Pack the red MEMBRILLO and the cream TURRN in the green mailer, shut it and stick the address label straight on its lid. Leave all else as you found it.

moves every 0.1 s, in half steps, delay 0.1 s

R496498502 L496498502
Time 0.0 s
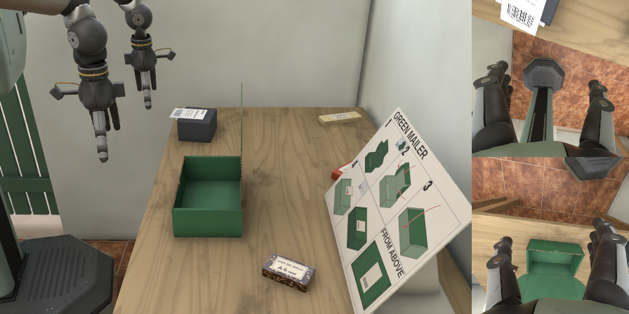C530 R425619470500600500479500598126t500425645i523574647m500574647r477574647e367524430 L432630566500600501520500402126t500576645i523426647m500426647r477426647e394533626

L486498503500496500500t500496500i500504500m500504500r500504500
L470498507500488500500t500493500i500507500m500507500r500507500
L444498514500474500500t500490500i500510500m500510500r500510500
L416498521500460500500t500489500i500510500m500510500r500510500
L397498524500452500500t500491500i500510500m500510500r500510500e482486546
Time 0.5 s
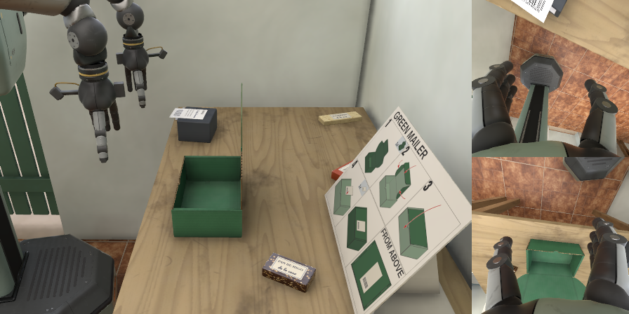C530 R425619470500600501479499598126t500425645i523574647m500574647r477574647e367524430 L423630568500600501534500406115t500567645i523435647m500435647r477435647e393533630

L386498525500448500500t500493500i500510500m500510500r500510500e477478542
L386498525500448500500t500494500i500511500m500511500r500511500e483488539
L393498524500450500500t500494500i500511500m500511500r500511500e489498534
L411500521500458500500t500493500i500504500m500504500r500504500e493502524
L440500515499472503500t500492499i500504500m500504500r500504500e494502515
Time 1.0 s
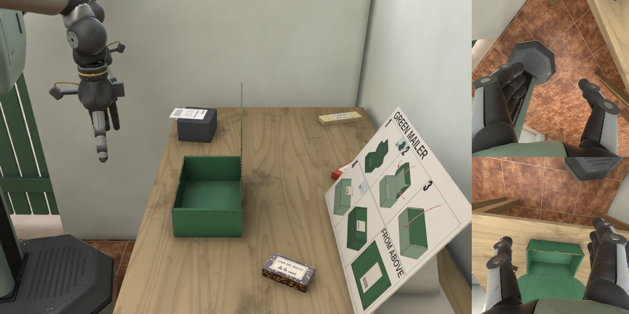C530 R425619470500600501479499598126t500425645i523574647m500574647r477574647e367524430 L394629574501600500573499431088t500557646i523451647m500451647r477451647e388530642

L464500508499484503500t500492499
Lt500496500i500505500m500505500r500505500
Lt500502500i500501500m500501500r500501500
R498498501 Lt500499500
L496498502t500496500i500502500m500502500r500502500
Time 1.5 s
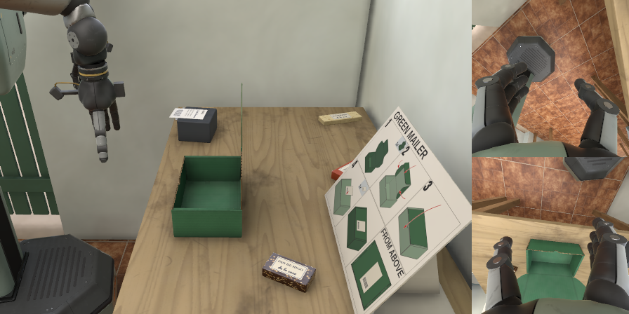C530 R425619470500600500479499598126t500425645i523574647m500574647r477574647e367524430 L388630575500600500579500439079t500551645i523455647m500455647r477455647e387530644

Lt500485499i500507499m500507499r500507499
Lt500498500i500499500m500499500r500499500
Li500497500m500497500r500497500 B505500495
B513500486
B522500477
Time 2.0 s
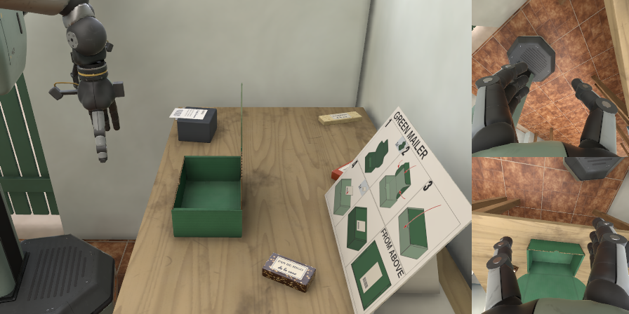C530 R425618469500600500480500598126t500425645i523574647m500574647r477574647e367524430 L389629574500600500579500438074t500546645i523455647m500455647r477455647e389530644

B529499469
B537498461
B543498454
B548498448
B552498444
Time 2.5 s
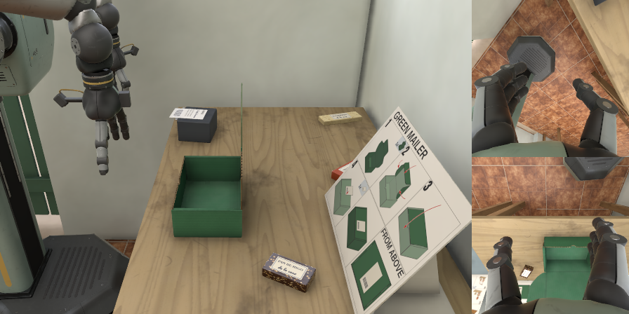C530 R432619456500600500495500600126t500425645i523574647m500574647r477574647e368524426 L411629565500600500569500428076t500548645i523454647m500454647r477454647e417530635

B555497440
B558496437
B558496437
B558497438
B556497440
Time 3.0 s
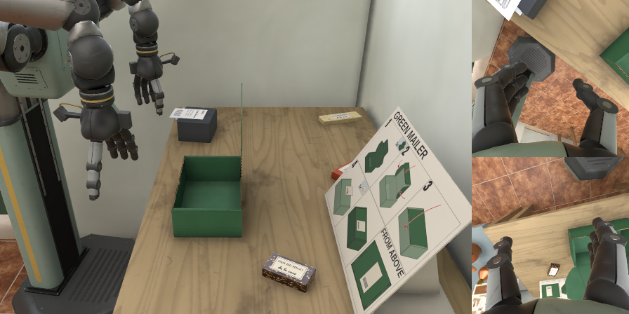C530 R437619434500600501518499598126t500425645i523574647m500574647r477574647e367524419 L442630545500600500550500414076t500548645i523454647m500454647r477454647e463530612

B553497442
B549497446
B544498453
B537499460
B529499468
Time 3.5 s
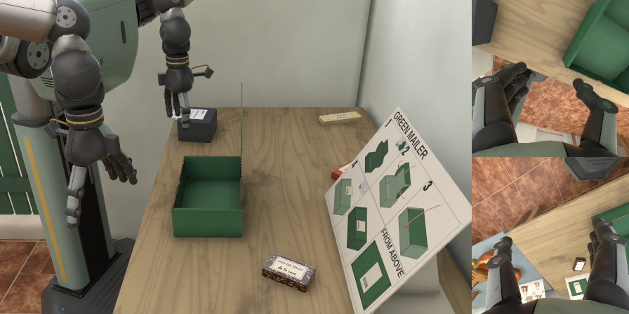C530 R438619413500600501537499593126t500425645i523574647m500574647r477574647e366524413 L464630521500600500532500405076t500548645i523454647m500454647r477454647e499530581

B522500476
B514500485
hold
hold
hold
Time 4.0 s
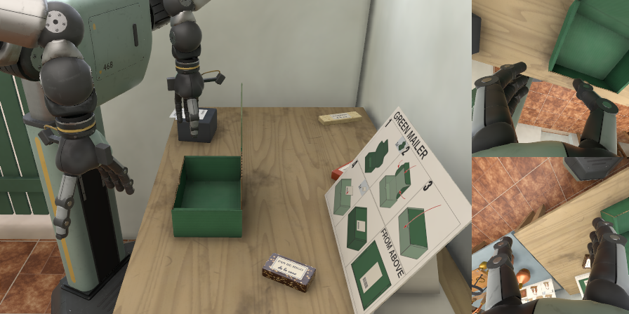C530 R437619407500600501543499590126t500425645i523574647m500574647r477574647e365524411 L470630513500600500526500403076t500548645i523454647m500454647r477454647e511530568

hold
hold
hold
hold
hold
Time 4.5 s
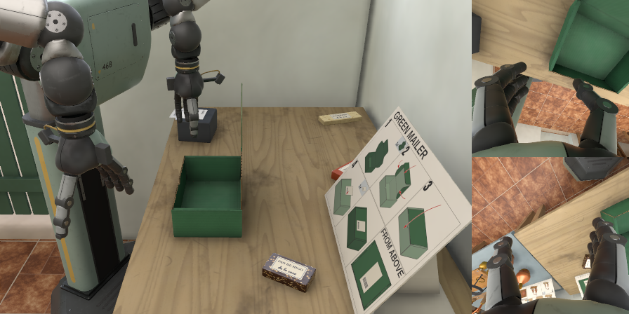C530 R437619407500600501543499590126t500425645i523574647m500574647r477574647e365524411 L470630513500600500526500404076t500548645i523454647m500454647r477454647e511530569

hold
E508499
E530497
E562494
E594492
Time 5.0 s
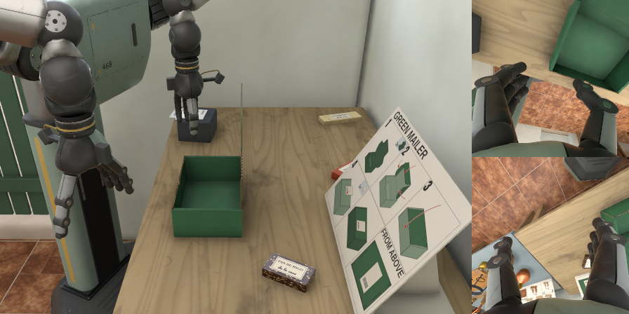C530 R436619407500600501543499590126t500425645i523574647m500574647r477574647e365524411 L470629513500600500526500403076t500548645i523454647m500454647r477454647e511530569

E619489
E633488
E631488
E614490
E584492
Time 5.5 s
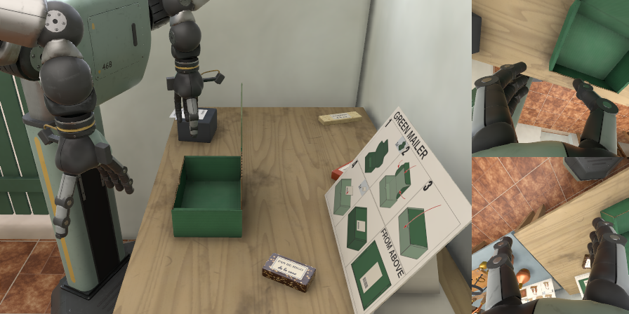C530 R436619408500600501543499590126t500425645i523574647m500574647r477574647e365524411 L470629514500600500526500403076t500548645i523454647m500454647r477454647e511530569

hold
hold
hold
hold
hold
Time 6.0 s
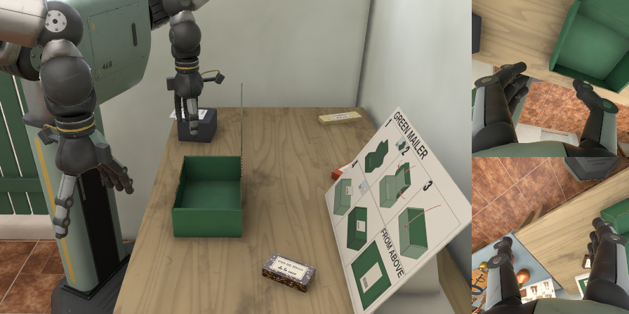C530 R436619407500600501543499590126t500425645i523574647m500574647r477574647e365524411 L470629513500600500526500403076t500548645i523454647m500454647r477454647e511530569

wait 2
L508500517500500502500
L518500535503498503500
L531500559505498505500
L541500579508498509500
L548500592510496510500
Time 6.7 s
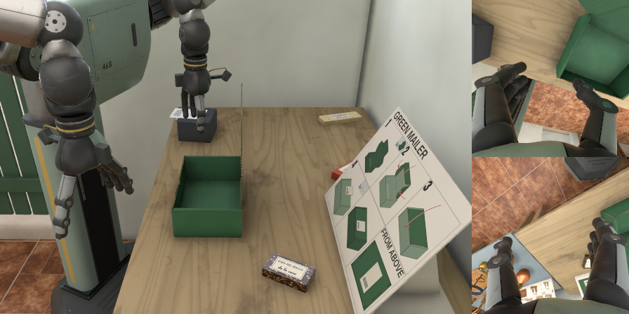C530 R436619407500600501543499590126t500425645i523574647m500574647r477574647e365524411 L475630523497600503527504404076t500548645i523454647m500454647r477454647e513531577

L551502597510496510500e498498607
L561502593508496507500e483486604
L567502582505498505500e486500595
L575504574e485510585
L586506568e478500570
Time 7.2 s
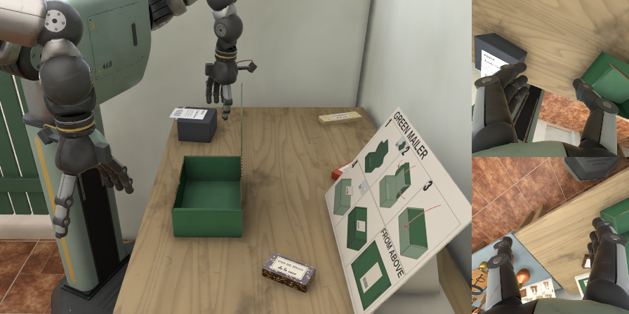C530 R436619408500600501543499590126t500425645i523574647m500574647r477574647e365524411 L491630547488599509529512405076t500548645i523454647m500454647r477454647e513532606

L591508562e480502559
L592508558499500496500e487514552
L593510560e490520547
L593512560499500494500e489520543
L595514560497500495500e489520537
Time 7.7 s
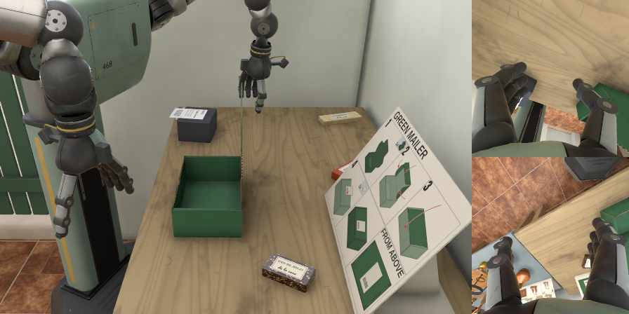C530 R436619408500600501543499590126t500425645i523574647m500574647r477574647e365524411 L516633564489599508529511405076t500548645i523454647m500454647r477454647e508535624

L592514556497500495500
L594516556497500495500
L592516556497502495500
L594516558496502493500
L594514558
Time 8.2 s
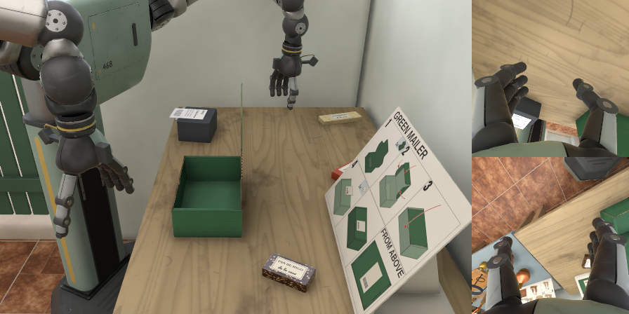C530 R437619408500600501543499590126t500425645i523574647m500574647r477574647e365524411 L541638579493600505529506404076t500548645i523454647m500454647r477454647e506541632

L592514556497500495500
L591516554497500495500
L591516554496500493500
L593514554496500493500e522526477
L592518556497500495500e526530468
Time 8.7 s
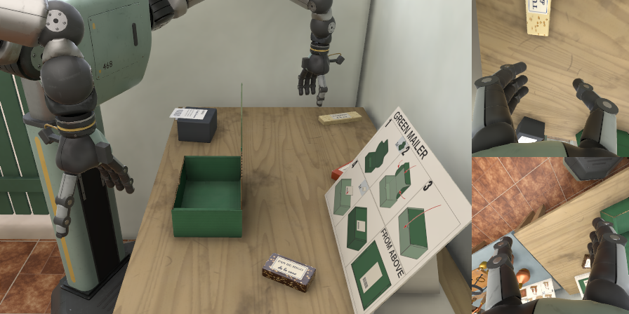C530 R437619408500600501543500590126t500425645i523574647m500574647r477574647e365524411 L567643595497600501529502404076t500548645i523454647m500454647r477454647e508546631

L589522555497500495500e532534456
L583530552e534548450
L571536546
L548532533500502498500
L531520520
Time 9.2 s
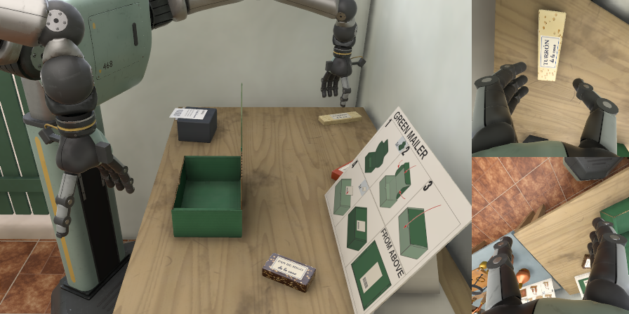C530 R437619408500600500543500590126t500425645i523574647m500574647r477574647e365524411 L589650610499600500528500404076t500548645i523454647m500454647r477454647e517556619

L512508510
L502502502
L498498500
hold
hold
hold
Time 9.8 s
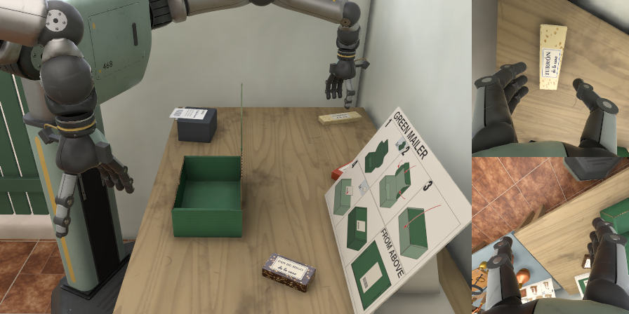C530 R437619408500600501543500590126t500425645i523574647m500574647r477574647e365524411 L592652612500600500527500404076t500548645i523454647m500454647r477454647e519560614

hold
hold
L494498501
hold
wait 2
L502502502
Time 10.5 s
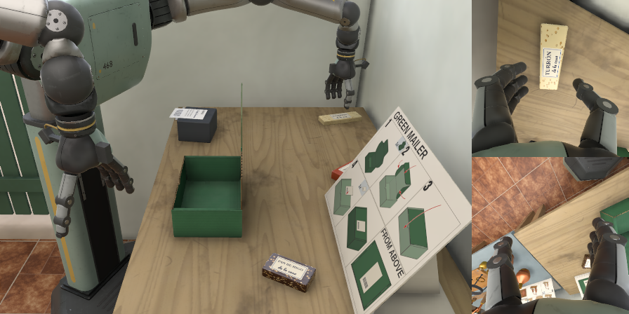C530 R437618408500600500543500590126t500425645i523574647m500574647r477574647e365524411 L592652612500600500528500404076t500548645i523454647m500454647r477454647e519560614

L509512502500502498500
L507528505e508536478
L503544503e508544478
L500550502e506540480
L498550500e505538485
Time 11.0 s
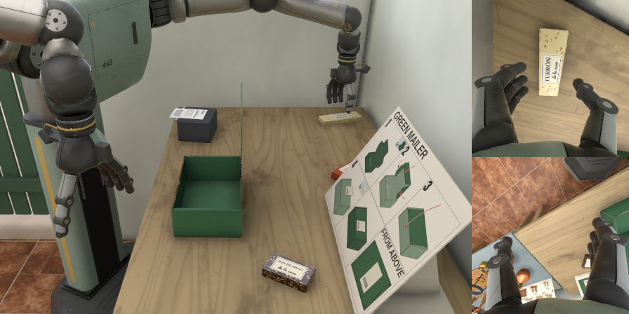C530 R437618408500600500543500590126t500425645i523574647m500574647r477574647e365523410 L594658612501600500527500404076t500548645i523454647m500454647r477454647e520566611

L496536501e503530487
L496524501500500500500e503520487
L498512500
hold
hold
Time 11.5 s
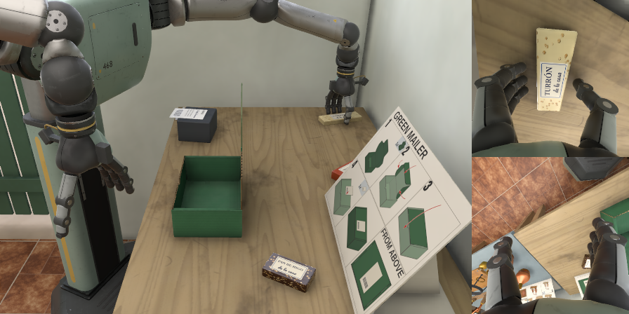C530 R436619408500600501543500590126t500425645i523574647m500574647r477574647e365524411 L594668613500600500526500404076t500548645i523454647m500454647r477454647e521572608

hold
Lt500498500i500502500m500502500r500502500
Lt500495500i500505500m500505500r500505500
hold
Lt500496500i500505500m500505500r500505500
Lt500496500i500505500m500505500r500505500
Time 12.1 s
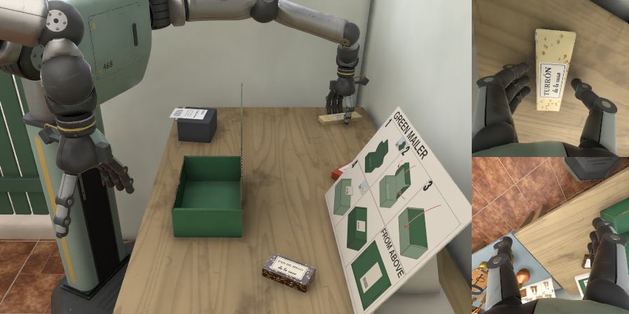C530 R437619408500600501543500590126t500425645i523574647m500574647r477574647e365524411 L594668613500600500527500404069t500544645i523458647m500458647r477458647e521572608

Lt500496500i500505500m500505500r500505500
Lt500495500i500505500m500505500r500505500
Lt500495500i500505500m500505500r500505500
Lt500495500i500505500m500505500r500505500
Lt500495500i500505500m500505500r500505500
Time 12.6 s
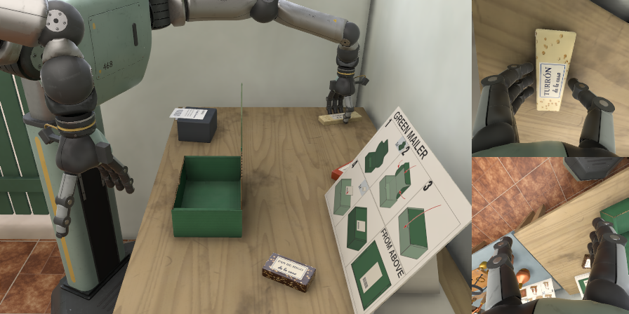C530 R437619408500600501543500590126t500425645i523574647m500574647r477574647e365524411 L594668613500600500527500404056t500538645i523465647m500465647r477465647e521572608

Lt500495500i500505500m500505500r500505500
Lt500495500i500505500m500505500r500505500
Lt500499500i500505500m500505500r500505500
Lt500496499i500501500m500501500r500501500
Lt500490498i500503499m500504499r500504499
Lt500484496i500506498m500506498r500506498
Lt500483496i500508498m500507498r500507498
L496498501t500483496i500508498m500508498r500508498
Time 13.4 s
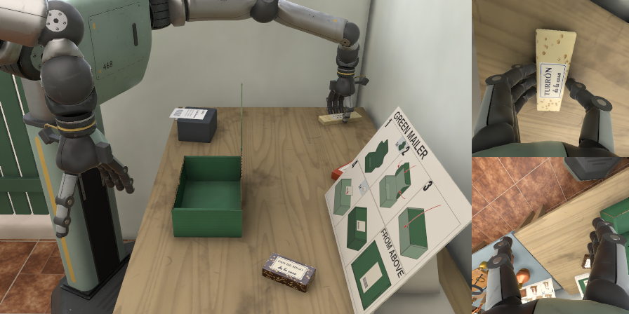C530 R437619408500600501543500590126t500425645i523574647m500574647r477574647e365524411 L594668613500600500527500404046t500533645i523470646m500470646r477470646e521572608

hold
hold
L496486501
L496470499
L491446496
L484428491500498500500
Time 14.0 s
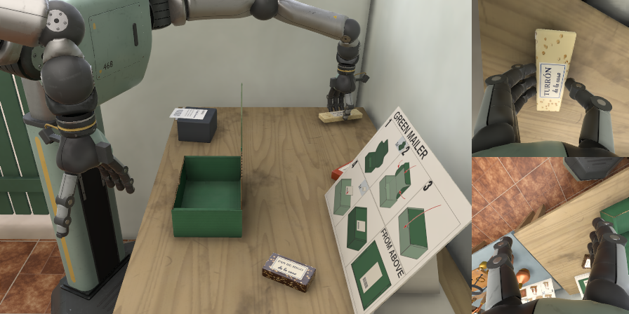C530 R437619408500600500543500590126t500425645i523574647m500574647r477574647e365524411 L594664612500600500527500404045t500533645i523470646m500470646r477470646e521570610

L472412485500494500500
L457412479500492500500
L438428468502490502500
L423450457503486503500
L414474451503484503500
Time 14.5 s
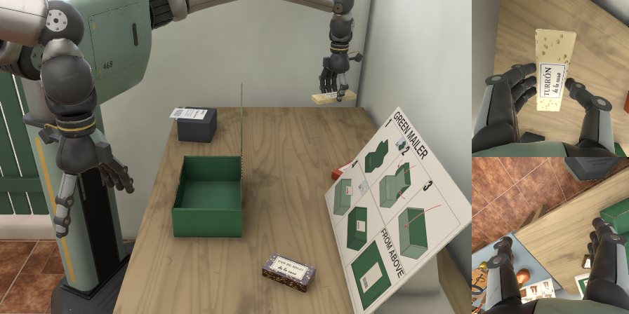C530 R436618408500600501543500590126t500425645i523574647m500574647r477574647e365524411 L583644606500600501534501406045t500533645i523470646m500470646r477470646e514556624

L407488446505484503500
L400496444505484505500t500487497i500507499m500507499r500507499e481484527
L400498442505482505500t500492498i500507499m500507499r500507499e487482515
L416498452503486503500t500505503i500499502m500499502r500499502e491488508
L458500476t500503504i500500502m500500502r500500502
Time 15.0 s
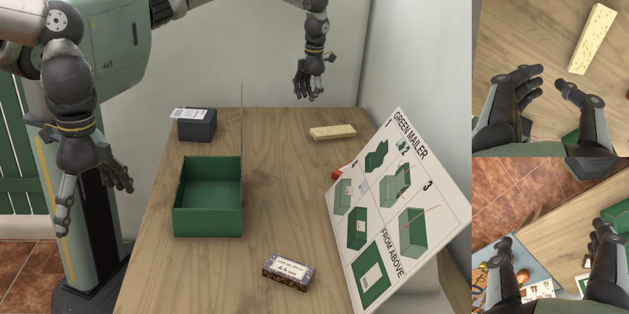C530 R436619408500600501543500590126t500425645i523574647m500574647r477574647e365524411 L558642591498600505548505412017t500515641i523481644m500481645r477481645e508552635

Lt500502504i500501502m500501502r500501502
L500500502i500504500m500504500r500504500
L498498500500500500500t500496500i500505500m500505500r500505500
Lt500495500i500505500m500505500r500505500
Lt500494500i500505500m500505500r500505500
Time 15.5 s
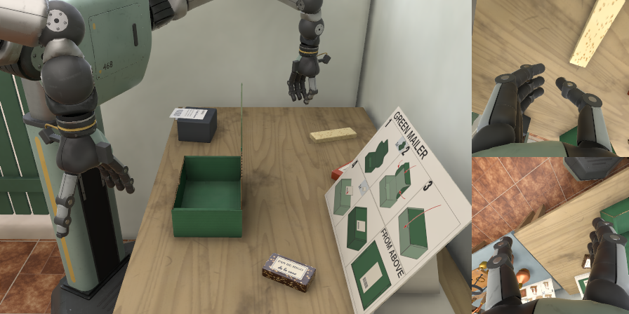C530 R437619408500600500543500590126t500425645i523574647m500574647r477574647e365524411 L555642589498600505549505413017t500517645i523483646m500483647r477483647e507551636

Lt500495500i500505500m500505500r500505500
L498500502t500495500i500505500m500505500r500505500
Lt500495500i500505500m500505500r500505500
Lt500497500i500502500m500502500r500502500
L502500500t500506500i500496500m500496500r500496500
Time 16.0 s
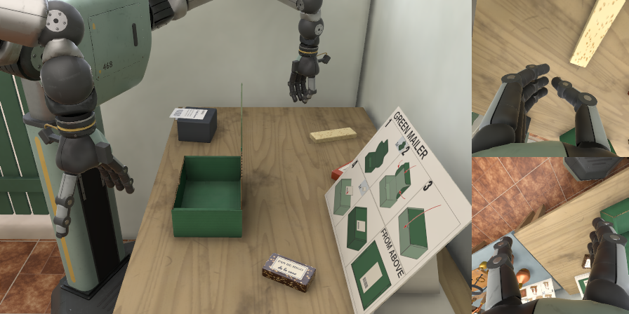C530 R437619408500600501543500590126t500425645i523574647m500574647r477574647e365524411 L555642589497600505549505413003t500510645i523490647m500490647r477490647e507551636

L507502496500502498500t500510500i500491500m500491500r500491500
L518506490498506498500t500513500i500489500m500489500r500489500
L530512486498508500500t500513500i500488500m500488500r500488500
L535516484498510500500t500513500i500488500m500488500r500488500
L539516483498512498500t500513500i500488500m500488500r500488500
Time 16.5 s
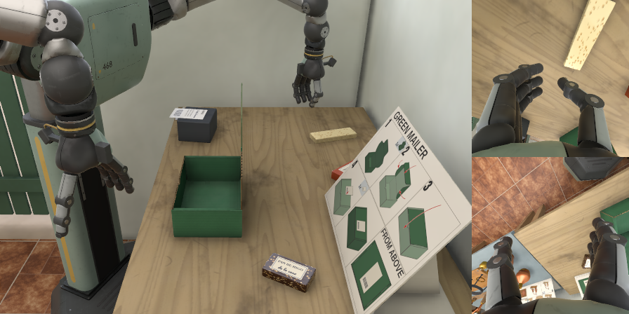C530 R436619408500600500543500590126t500425645i523574647m500574647r477574647e365524411 L560644587498600504545505411028t500523645i523478647m500478647r477478647e509552632

L539516483498512498500t500513500i500488500m500488500r500488500
L539516483498510498500t500512500i500488500m500488500r500488500
L541518481497510497500t500512500i500488500m500488500r500488500
L543518481497512497500t500512500i500488500m500488500r500488500
L539516483498512498500i500492500m500492500r500492500
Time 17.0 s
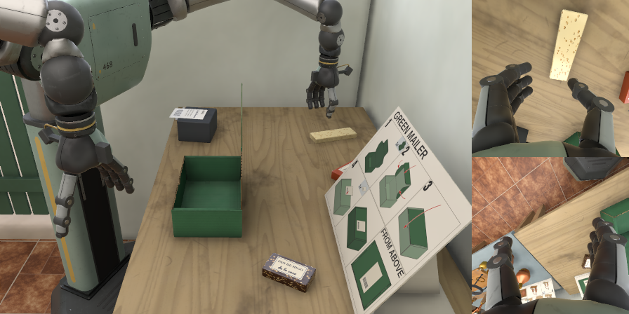C530 R437619408500600500543500590126t500425645i523574647m500574647r477574647e365524411 L572649582499600502535502406063t500540645i523460647m500460647r477460647e515553622

L535514484498510498500
L528512488498508498500
L519508492498506498500
L509502496
L502500500
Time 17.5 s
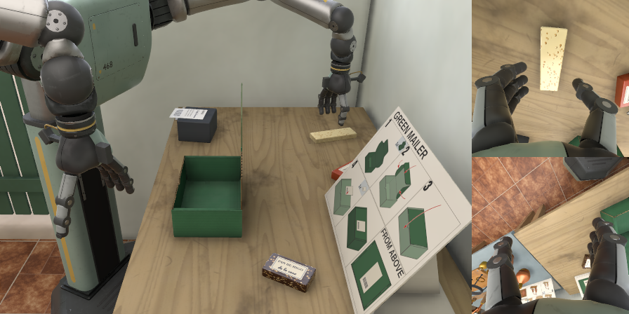C530 R437619408500600501543500590126t500425645i523574647m500574647r477574647e365524411 L580653578500600500527500404075t500547645i523454647m500454647r477454647e519556613

hold
hold
hold
L500514502t500499500i500502500m500502500r500502500
L502532502t500496500i500505500m500505500r500505500
L502548502
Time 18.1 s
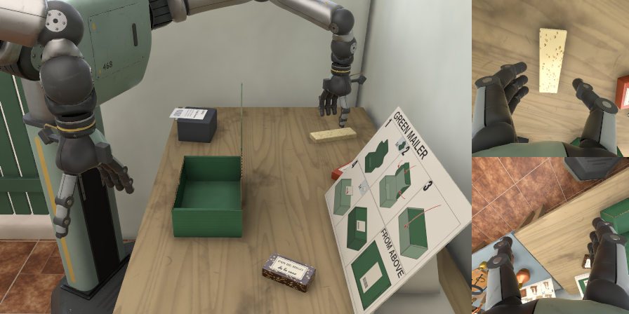C530 R436619408500600501543500590126t500425645i523574647m500574647r477574647e365524411 L581655579500600500527500404074t500547645i523455647m500455647r477455647e519557612

L502556502t500496500i500505500m500505500r500505500
L500552502t500496500i500505500m500505500r500505500
L498540500t500496500i500505500m500505500r500505500
L498520500t500496500i500505500m500505500r500505500
L498506500t500495500i500505500m500505500r500505500
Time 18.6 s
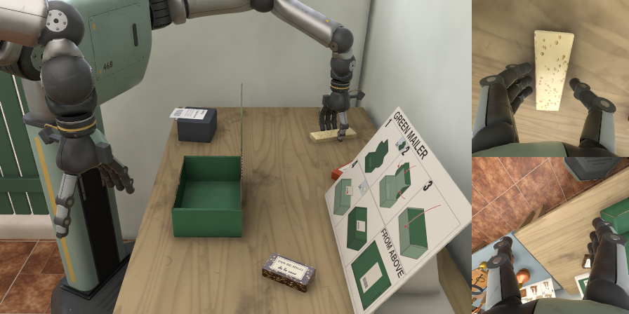C530 R437619408500600501543500590126t500425645i523574647m500574647r477574647e365524411 L582668579500600500527500404061t500541645i523463647m500463647r477463647e521564609

Lt500495500i500505500m500505500r500505500
Lt500495500i500505500m500505500r500505500
Lt500495500i500505500m500505500r500505500
Lt500495500i500505500m500505500r500505500
Lt500494500i500505500m500506500r500506500
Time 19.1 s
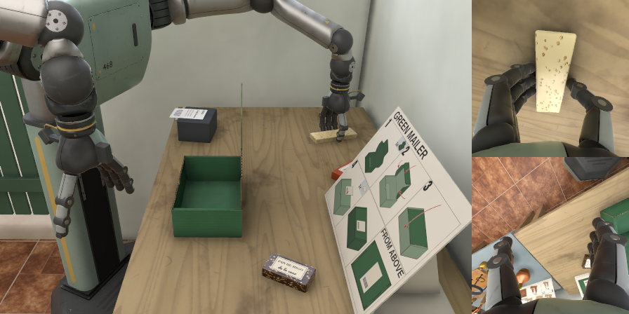C530 R437619408500600501543500590126t500425645i523574647m500574647r477574647e365524411 L582669579500600500527500404049t500535645i523469647m500469647r477469647e521565609

Lt500496499i500502499m500502499r500502499
Lt500490498i500504499m500504499r500504499
Lt500485496i500507498m500507498r500507498
Lt500483495i500508498m500508498r500508498
Lt500483496i500509498m500509498r500509498
hold
L498486500t500484496
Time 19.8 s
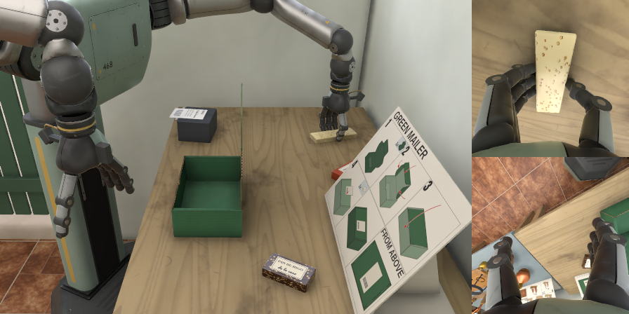C530 R437619408500600501543500590126t500425645i523574647m500574647r477574647e365524411 L582669579500600500527500404045t500533645i523471647m500470647r477470647e521565609

L496472501
L492448500
L483428497500498500500
L470412494500494500500
L455410491500490500500
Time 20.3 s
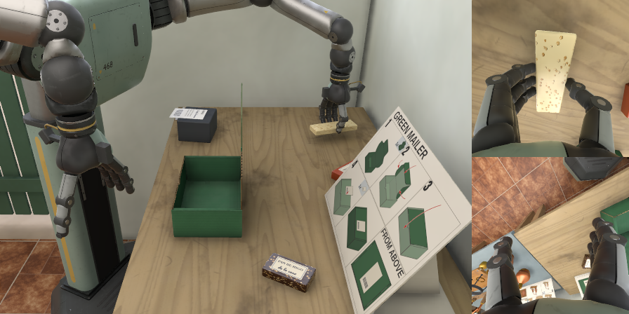C530 R437619408500600501543500590126t500425645i523574647m500574647r477574647e365524411 L580659578500600500528500404045t500533645i523471647m500471647r477470647e519559612

L437426485502488502500
L420448480503484503500e483470528
L405474477505480505500e485480526
L394488474505478505500e486480519
L389494470505478505500e488480513
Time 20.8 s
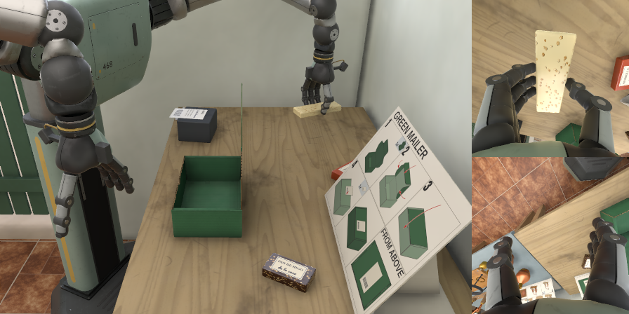C530 R436619408500600501543500590126t500425645i523574647m500574647r477574647e365524411 L562642573499600502541502409045t500533645i523471647m500471647r477470647e514550623

L387494471505478505500e491482508
L388496473505478505500e495478495
L388498473508478507500e499480488
L392496472506478507500e503488485
L389496470505478505500e506492480
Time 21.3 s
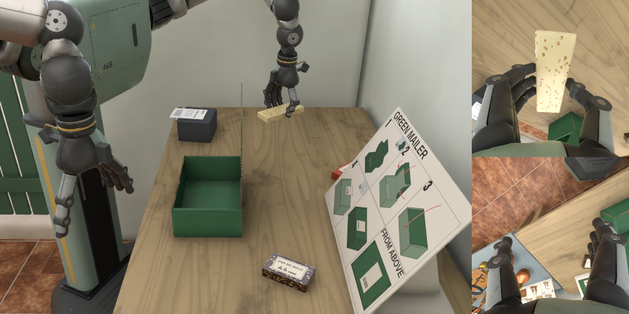C530 R436619408500600501543500590126t500425645i523574647m500574647r477574647e365524411 L533641565495600507558508419045t500533645i523471647m500471647r477470647e511545625

L389496468505478505500e506482472
L391496468505478505500e507474458
L398496461505476505500e511476447
L403496449505474503500e516482431
L408498434504474501500e520488410
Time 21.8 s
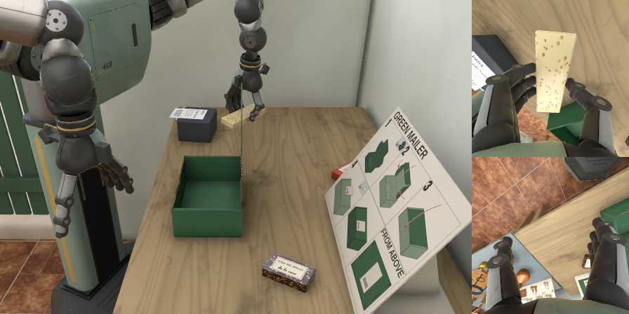C530 R436618408500600500543500590126t500425645i523574647m500574647r477574647e365524411 L503641556490599510574514434045t500533645i523471647m500471647r477470647e513540616

L416498422504472501500e519492396
L425500416504470499500e515496390
L436500411502470498500e507498390
L455498403497472497500e498500396
L474496397497472495500e494502403
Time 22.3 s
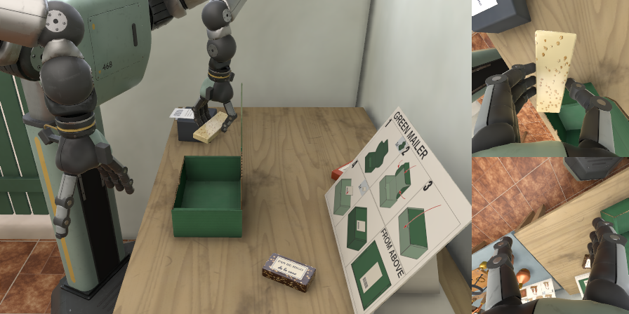C530 R436619407500600501543500590126t500425645i523574647m500574647r477574647e365524411 L483641535489599511589515457045t500533645i523471647m500471647r477470647e517537588

L490496394494472493500e489506410
L499498390492474491500e484506414
L501498389492474491500e475504411
L501496391494474491500
L502496395494474491500
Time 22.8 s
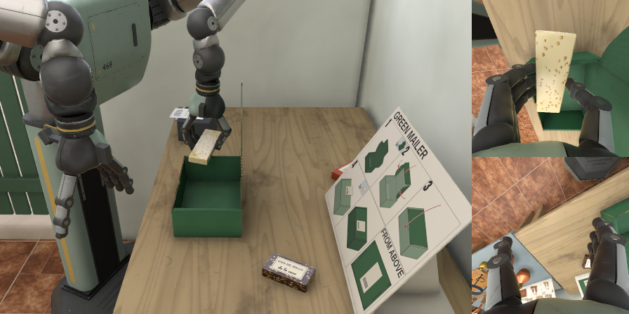C530 R436619407500600501543500590126t500425645i523574647m500574647r477574647e365524411 L480641505494600505598507480045t500533645i523471647m500471647r477470647e513538563

L500498406494478491500
L501498430494482493500
L501496455495488495500
L500496482
L499498496
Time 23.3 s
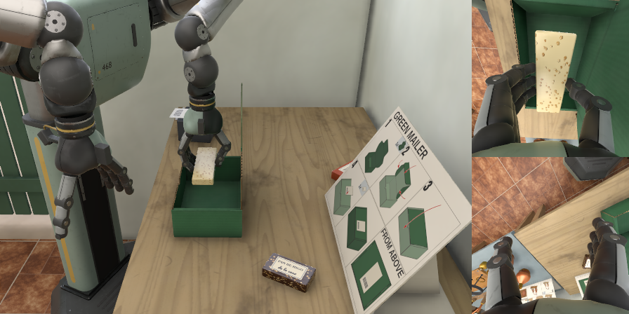C530 R436619407500600501543499590126t500425645i523574647m500574647r477574647e365524411 L481640482500600501600500499045t500533645i523471647m500471647r477470647e506540546

hold
hold
hold
hold
hold
L501498506
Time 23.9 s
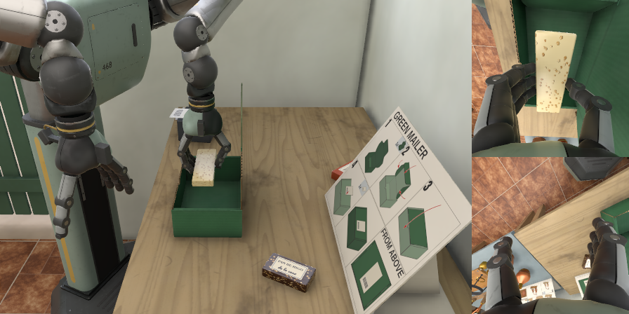C530 R436619407500600501543499590126t500425645i523574647m500574647r477574647e365524411 L481640481500600500600500499045t500533645i523471647m500471647r477470647e506540545

hold
hold
hold
L505510503
L511526502
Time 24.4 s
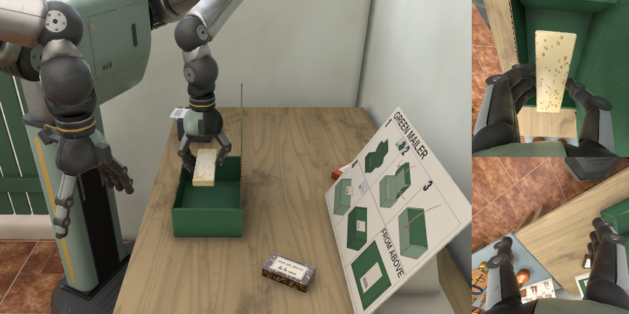C530 R436619407500600501543499590126t500425645i523574647m500574647r477574647e365524411 L481641481500600500600500499045t500533645i523471647m500471647r477470647e506540546

L511548502
L509568504
L505580503e504550481
L500578502500498500500e500544480
L497560503
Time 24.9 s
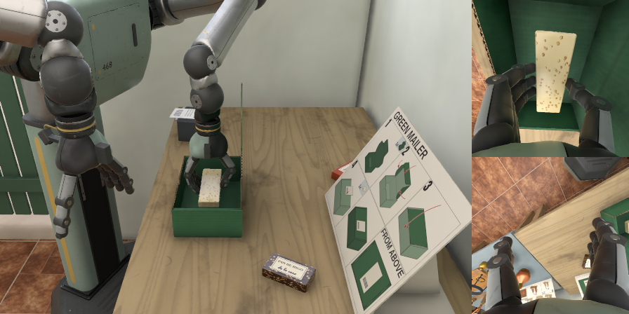C530 R437619407500600501543499590126t500425645i523574647m500574647r477574647e365524411 L484658482500600500600500499045t500533645i523471647m500471647r477470647e508549543

L499544504
L498526502
L498512502
hold
L498500502
